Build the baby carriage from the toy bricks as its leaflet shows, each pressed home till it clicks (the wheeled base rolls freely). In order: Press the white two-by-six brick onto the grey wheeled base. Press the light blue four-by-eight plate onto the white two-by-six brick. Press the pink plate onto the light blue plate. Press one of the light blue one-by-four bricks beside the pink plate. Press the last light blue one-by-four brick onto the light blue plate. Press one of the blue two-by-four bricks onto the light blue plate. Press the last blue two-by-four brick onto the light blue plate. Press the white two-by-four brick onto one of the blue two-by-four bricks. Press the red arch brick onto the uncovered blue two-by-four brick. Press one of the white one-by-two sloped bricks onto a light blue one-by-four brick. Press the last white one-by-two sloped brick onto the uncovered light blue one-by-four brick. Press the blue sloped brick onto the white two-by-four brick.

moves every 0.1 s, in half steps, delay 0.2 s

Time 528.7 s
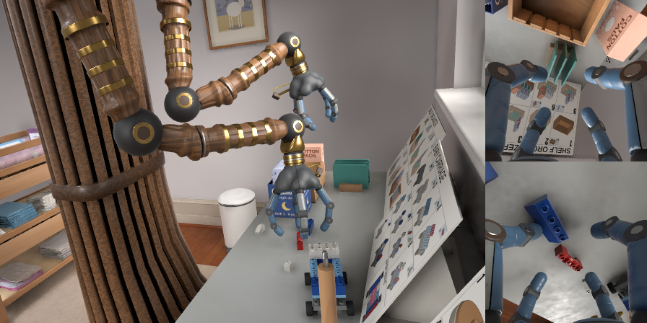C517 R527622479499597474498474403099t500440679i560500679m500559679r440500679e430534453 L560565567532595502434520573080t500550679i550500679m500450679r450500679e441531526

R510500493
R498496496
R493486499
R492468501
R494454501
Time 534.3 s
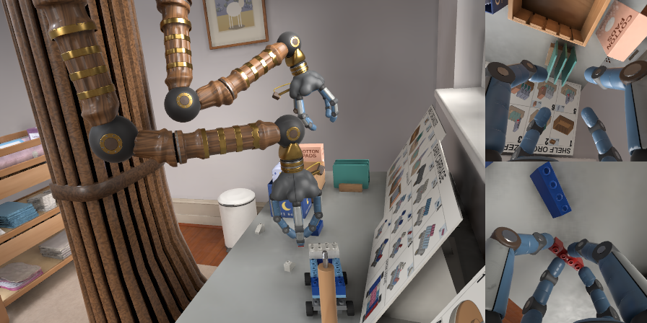C517 R522617469504600500497500400062t500461679i516500680m500543679r483500680e409538456 L560565567531595502434520573080t500550679i550500679m500450679r450500679e442531526

R500426417488438479500t500529485i460500468m500459478r539500469
R499432410486436482500i461499469
R502442401484436488500i468499474m500469482r532499474
R503456389482434495500t500506498i468500476m500490496r532501476
R502474383483432506500t500481512i509501506m500521514r491501506
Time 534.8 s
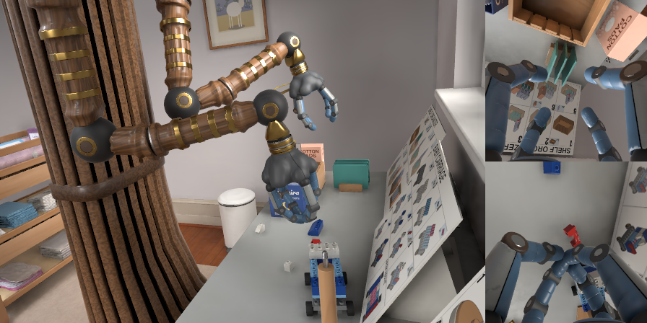C517 R524597447521598499550488414008t500486667i506499673m500513665r493499673e399538460 L560565567532595502434520573080t500550679i550500679m500450679r450500679e442531526

R495514544507528501500t500486511i504501505m500516513r496501505 L497502499
Rt500491508i502500504m500512510r498501504
R489518579t500502502i498500502m500500503r502500502
Rt500505500i495500500m500496500r505500500
Rt500506500m500494500
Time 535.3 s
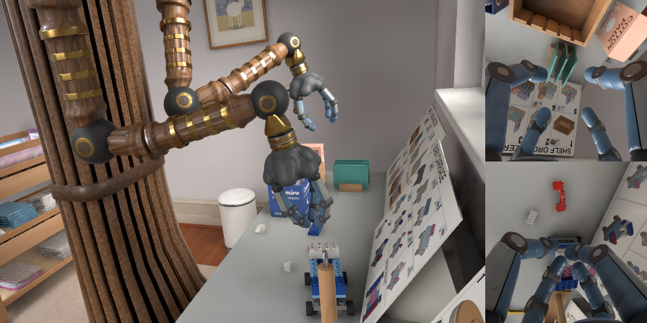C517 R524595442522598499557487419036t500472679i510500679m500528679r489500679e399538460 L560565566532595502434520573080t500550679i550500679m500450679r450500679e441531526

Rt500506500m500494500r504500499
Rt500506500m500495500
Rt500506500m500494500
Rt500506500m500494500
Rt500506500m500494500
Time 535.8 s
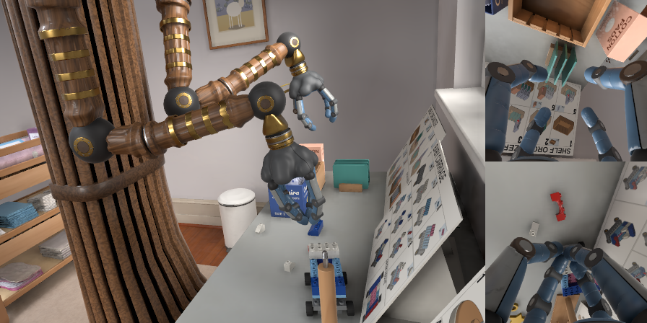C517 R524595442522598498556486418019t500482679i508500680m500520679r491500680e399538460 L560565566532595502434520573080t500550679i550500679m500450679r450500679e441531526

R497504503500496500500t500500499i508500498m500498499r493500498
R500506509498488501500t500493499i514499500m500505499r486499500
R504510514495480504500t500487499i519499500m500511499r482499499
R507514521493470510500t500484500i519500500m500516500r481500500
R510518526493460514500t500483500i518500500m500518500r481500500
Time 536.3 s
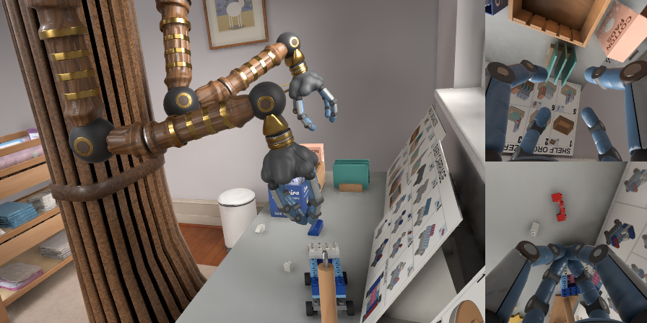C517 R524595444521598499561486422018t500481679i517500679m500518679r483500679e400538459 L560565567532595502434520573080t500550679i550500679m500450679r450500679e441531526

R510522533494452520500t500483500i518500500m500518500r481500500
R513522534496448526500t500485500i517500500m500517500r483500500
R514524531499450531500
R512526527500452535500
R512530523503452536500
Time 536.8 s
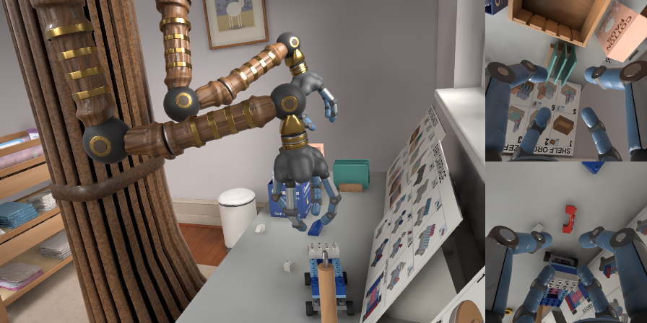C517 R527600451503600498589496454070t500455679i544500679m500544678r456500678e417537451 L560565567532595502434520573080t500550679i550500679m500450679r450500679e441531526

R510532517507454534500
R506534513509460531500
R504534505511466526500 L499498498
R501528502510474517500
R498518501507484510500
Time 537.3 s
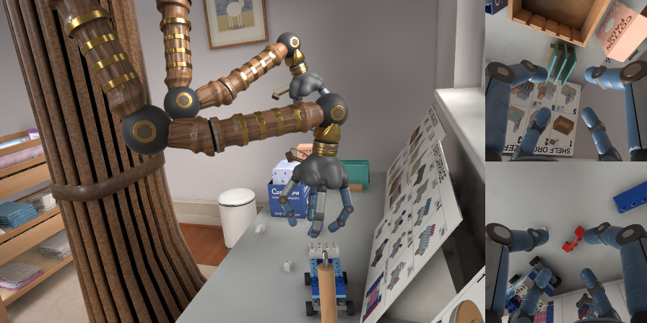C517 R530609456473596497596527494076t500452679i548500679m500548679r452500678e441530443 L560565567532595502434520573080t500550679i550500679m500450679r450500679e441531526

R496510502
R496506500
R495504498500498500500
hold
hold
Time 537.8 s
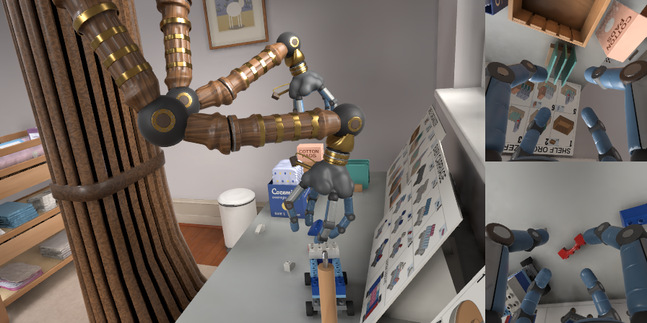C517 R530612456466594498594534505076t500452679i548500679m500548679r452500678e446528442 L560565567532595502434520573080t500550679i550500679m500450679r450500679e441531526

hold
hold
R497502499
hold
R499500498
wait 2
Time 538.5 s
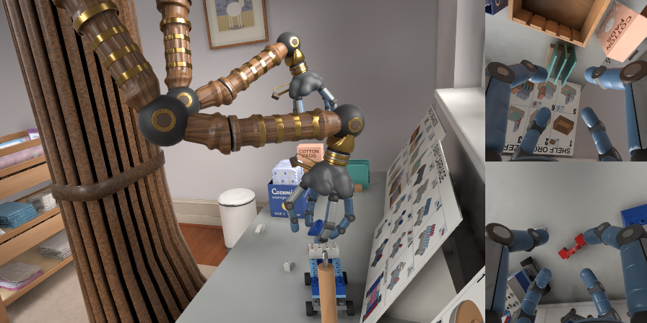C517 R530612456466594498594534505076t500452679i548500679m500548679r452500678e446528442 L560565567532595502434520573080t500550679i550500679m500450679r450500679e441531526

Rt500503500i502500500r498500500
Rt500510503
Rt500513501
Rt500520495
Rt500528486
Rt500526486
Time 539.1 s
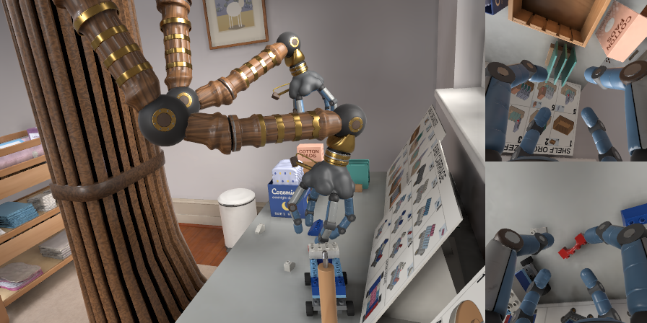C517 R530612456466594498594534505061t500468679i550500679m500548679r450500678e446528442 L560565567532595502434520573080t500550679i550500679m500450679r450500679e441531526

Rt500521488
Rt500518489
Rt500517489
Rt500516489
Rt500517480
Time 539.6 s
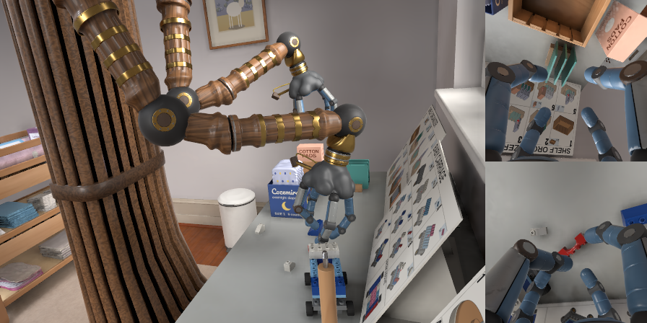C517 R530612456466594498594534505022t500506658i550500679m500548679r450500678e446528442 L560565567532595502434520573080t500550679i550500679m500450679r450500679e441531526

Rt500518479
Rt500516479
Rt500511483m500492501
Rt500506488m500493501
Rt500502492m500486496
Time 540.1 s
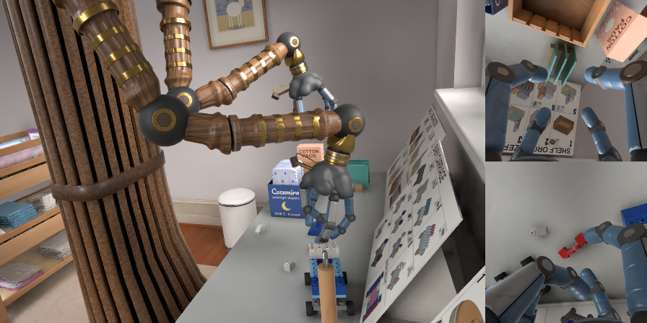C517 R530612456466594498594534505000t500532628i550500679m500546679r450500678e446528442 L560565567532595502434520573080t500550679i550500679m500450679r450500679e441531526

Rm500484494
Rt500500499m500484493
Rm500485493
Rt500500501m500486493
Rt500500501m500487494
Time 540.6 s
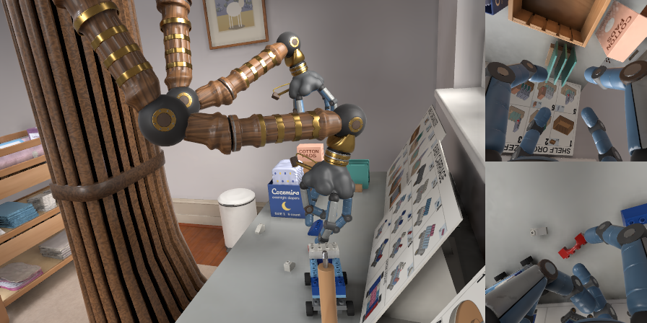C517 R530612456466594498594534505000t500534621i550500679m500524672r450500678e446528442 L560565567532595502434520573080t500550679i550500679m500450679r450500679e441531526

Rm500489494
Rm500489494
Rm500490494
Rm500490495
Rm500490495
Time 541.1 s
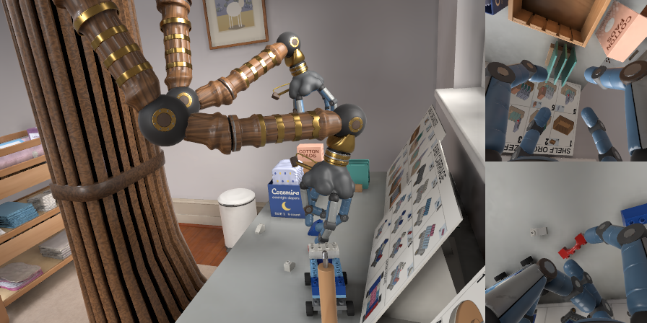C517 R530612456466594498594534505000t500534621i550500679m500506662r450500678e446528442 L560565567532595502434520573080t500550679i550500679m500450679r450500679e441531526

R498502501m500490495
R498510501m500490493
R498520501m500490493
R498530501m500490493
R500534500501498497500m500490493
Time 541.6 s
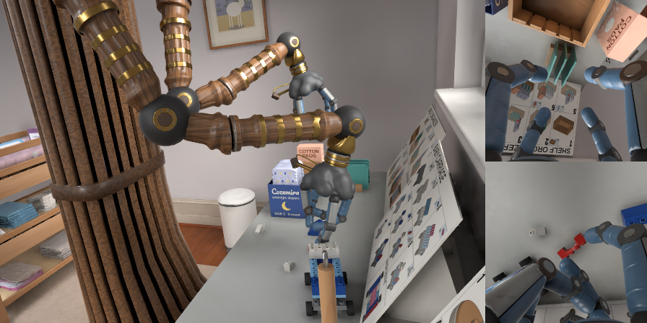C517 R531614456466594498594534505000t500533620i550500679m500500660r450500678e447528442 L560565567532595502434520573080t500550679i550500679m500450679r450500679e441531526

R501534502
R501532502m500490493
R502526504500498496500
R503518503
R506508504m500490493
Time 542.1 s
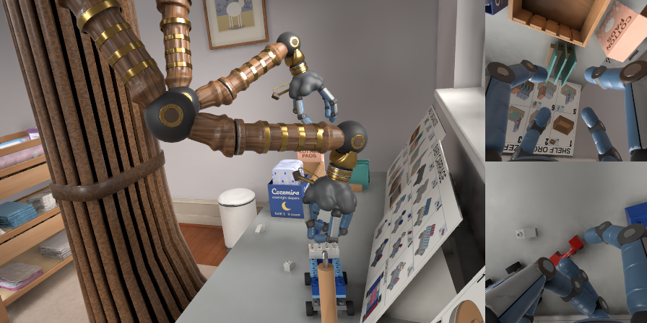C517 R531624456466594498594534506000t500533620i550500679m500499659r450500678e450526443 L560565567532595502434520573080t500550679i550500679m500450679r450500679e441531526

R506500504502498495500
R509494505
hold
hold
hold
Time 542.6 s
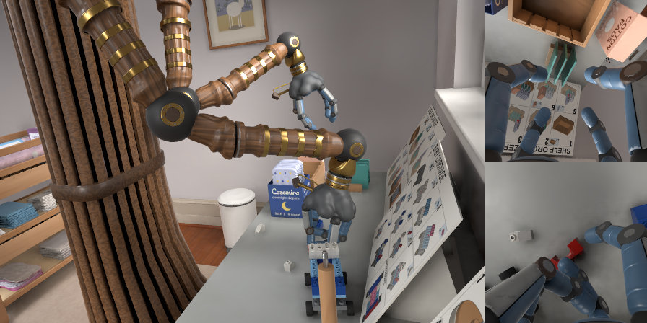C517 R530627456466594498594534506000t500533619i550500679m500498659r450500678e450526443 L560565567532595502434520573080t500550679i550500679m500450679r450500679e441531526

hold
hold
R514484507
hold
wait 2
R514486507i492500502r508500502
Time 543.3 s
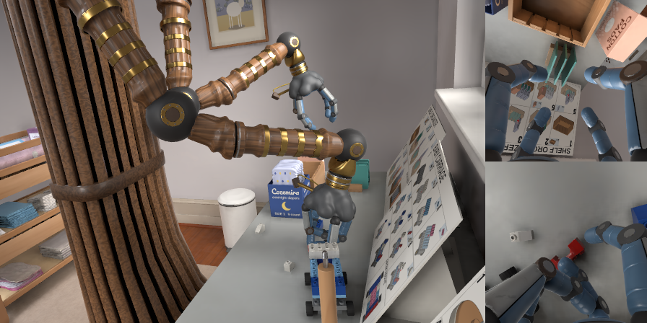C517 R530627456466594498594535506000t500533619i550500679m500498659r450500678e450526443 L560565567532595502434520573080t500550679i550500679m500450679r450500679e441531526

Ri493500502r507500502
Ri492500501r508500501
Ri491501500r509501501
Ri491501500r508501501
Ri490501500r509502500
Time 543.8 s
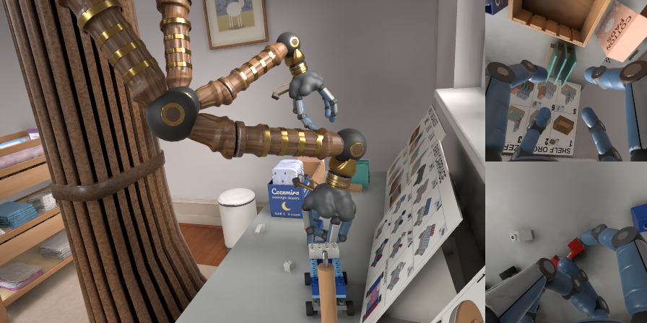C517 R530626456465594498594535506000t500533619i543500680m500498659r458500680e450526443 L560565567532595502434520573080t500550679i550500679m500450679r450500679e441531526

Ri488501498r511502498
Rt500501500
hold
Ri490502497m500490493
Rt500502501m500490493
Rt500502502m500490493
R513488510
R509476509501498493500m500490492
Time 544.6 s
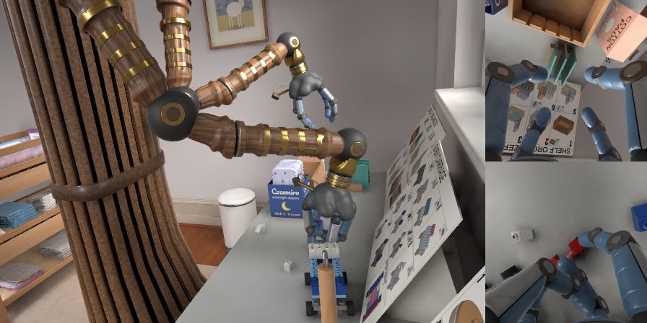C517 R530626456465594498594535506000t500533619i539500682m500497658r460500682e450526443 L560565567532595502434520573080t500550679i550500679m500450679r450500679e441531526

R502466510500498491500i490501497
R492476512500498480500r510500498e501498488
R489490520502498464500t500501501i490499497e465514490
R485498520503498457500t500501500r511500498
R479504512503498457500
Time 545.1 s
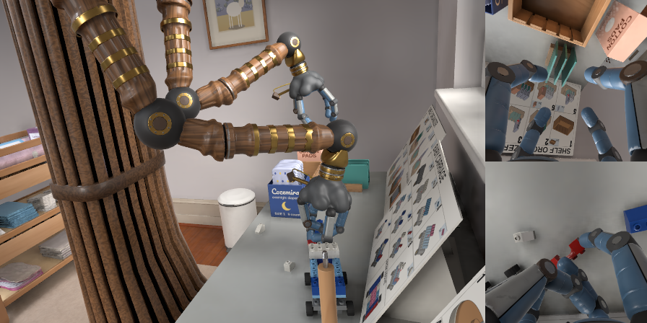C517 R530621459480598498598520506000t500532619i539501682m500497658r460501683e437532443 L560565567531595502434520573080t500550679i550500679m500450679r450500679e441531526

R480506509502500455500t500502502i490500497
R481504506503500453500
R481502506503498453500
R483502506502500451500
R482504504501500449500e436498529
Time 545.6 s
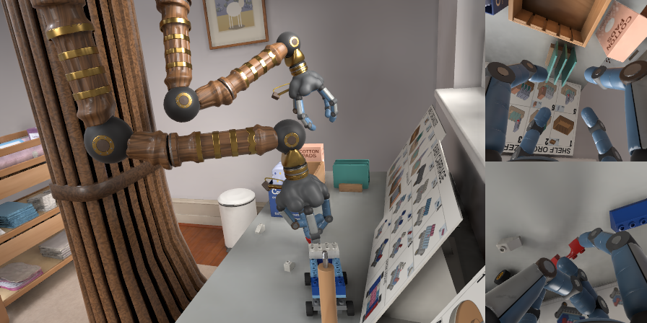C517 R528621461521598502598479506000t500533618i539501682m500496657r460501684e403538459 L560565567531595502434520573080t500550679i550500679m500450679r450500679e441531526

R479506503502500446500
R479506503503500442500
R480506500503502442500
R478508501503500444500
R479512498501500453500
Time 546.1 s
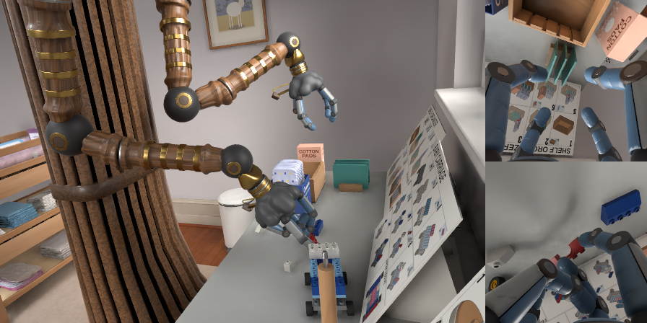C517 R526620461564577505577436504000t500533619i539501682m500496657r460501684e376534473 L560565567532595502434520573080t500550679i550500679m500450679r450500679e441531526

R484514494500502465500
R491518495502502479500
R493524499
R496524502500500496500
R496522502499500498500
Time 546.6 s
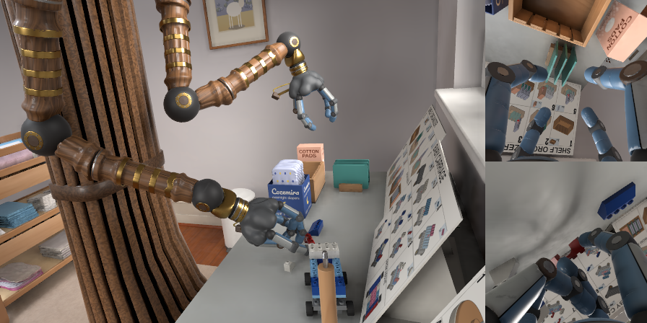C517 R524623460582558505558418503000t500533618i539501682m500496657r460501684e369533466 L560565566532595502434520573080t500550679i550500679m500450679r450500679e441531526

R497518503
R498512501
R496508502
hold
hold
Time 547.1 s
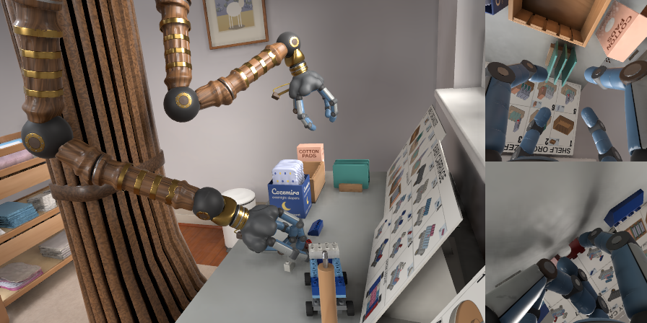C517 R524627460582557505557418503000t500533619i539501682m500496657r461502684e370534464 L560565567532595502434520573080t500550679i550500679m500450679r450500679e441531526

hold
hold
hold
R496506502
R495506502
hold
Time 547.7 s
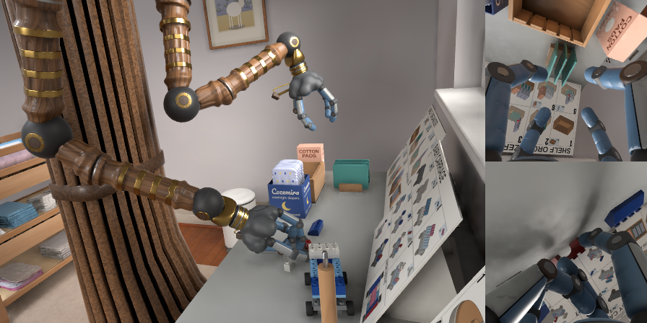C517 R523627460582557505557418503000t500533619i539501682m500496657r461503684e370534464 L560565567532595502434520573080t500550679i550500679m500450679r450500679e441531526

hold
Rt500501502i509500501r493500501
Ri509500500r489500501
Rt500501503i508500499r490500500
Ri507499499r493499499
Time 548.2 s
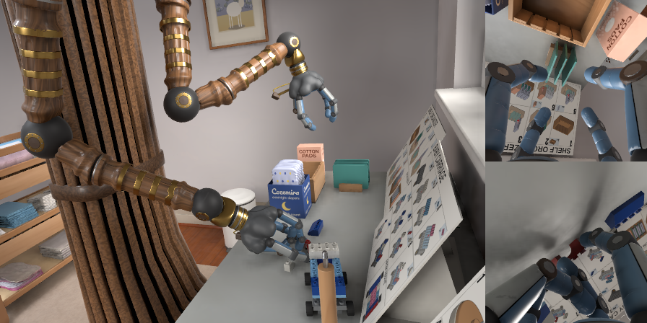C517 R523627460582557505557418503000t500533618i544501683m500496657r455503684e370534464 L560565567532595502434520573080t500550679i550500679m500450679r450500679e441531526

Ri503499498r495498498
Ri502499498r497498498
Rt500501501r499498498
Rr501499498
Ri500500499r502499497
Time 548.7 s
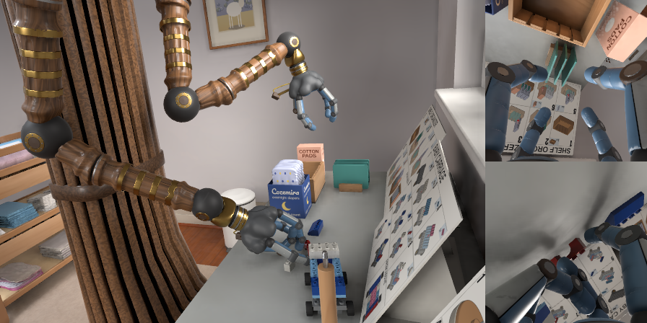C517 R523627460582557505557418503000t500532618i550500680m500496657r448500682e370534464 L560565567532595502434520573080t500550679i550500679m500450679r450500679e441531526

Rt500502502m500490493
Rt500502503
hold
R496500502
R492492501t500501504
R485480500
R474464501t500501501
R467452499
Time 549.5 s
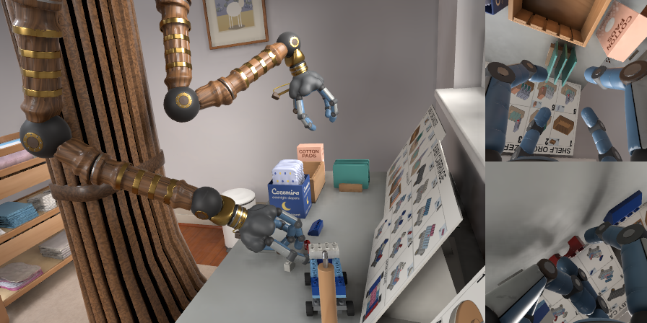C517 R522625460582557505557418503000t500533619i549500679m500496658r450500679e367533465 L560565567532595502434520573080t500550679i550500679m500450679r450500679e441531526

R469456499
R476466500t500502502m500490492
R485482500t500502503
Rt500502504
R498502501
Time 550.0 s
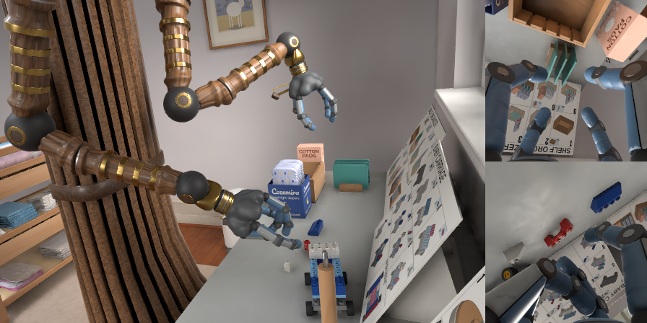C517 R515614460582557505557418503000t500533618i549500679m500496657r450500679e358529469 L560565567532595502434520573080t500550679i550500679m500450679r450500679e441531526

hold
R496500502t500489525i482500500m500515513r519500500
R492494501t500452554i486500500m500538521r515500500
R489486500t500432557i495500499m500536516r505500499
R492480501500500504500t500433536i509500499m500534508r491500499
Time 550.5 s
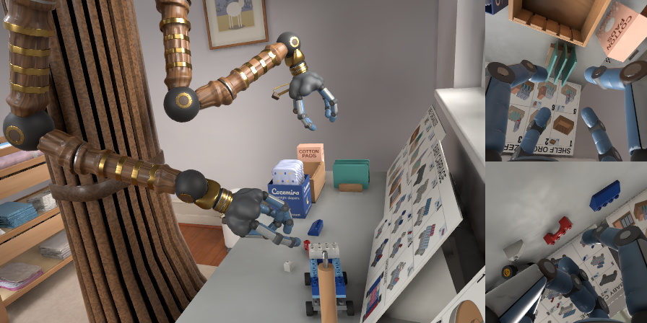C517 R515613460582557505557418503000t500520644i538500679m500513671r462500680e357529469 L560565567532595502434520573080t500550679i550500679m500450679r450500679e441531526

R499478503499500512500t500468510i511500500m500521503r489500500
R505480502497498523500t500485502
R510484502498498536500
R516490502497498547500t500495500e613542478
R522494501495498553500t500498500e637552443
